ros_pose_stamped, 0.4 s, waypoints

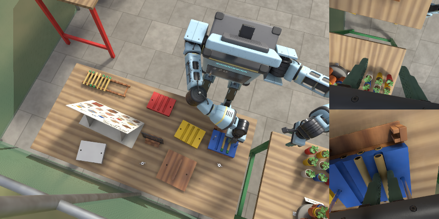R 449 156 78, 19 -1 -98, 2 100 -1, 14. L 401 398 324, 1 -1 -100, -100 0 -1, 62. Base. Camera 859 -90 1540, -30 -14 -94, -34 94 -3
right_pose: {position: {x: 0.4493, y: 0.1560, z: 0.0779}, orientation: {x: 0.008, y: 0.995, z: -0.004, w: 0.096}}
right_gripper: {position: 0.0137}
left_pose: {position: {x: 0.4009, y: 0.3982, z: 0.3240}, orientation: {x: 0.706, y: -0.708, z: 0.005, w: 0.000}}
left_gripper: {position: 0.0616}
base: {forward: 0.0000, left: 0.0000, turn_left: 0.000}

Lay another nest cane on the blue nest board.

right_pose: {position: {x: 0.4490, y: 0.1562, z: 0.0737}, orientation: {x: 0.007, y: 0.995, z: -0.003, w: 0.096}}
right_gripper: {position: 0.0000}
left_pose: {position: {x: 0.4008, y: 0.3981, z: 0.3241}, orientation: {x: 0.706, y: -0.708, z: 0.005, w: 0.000}}
base: {forward: 0.0001, left: -0.0001, turn_left: 0.000}
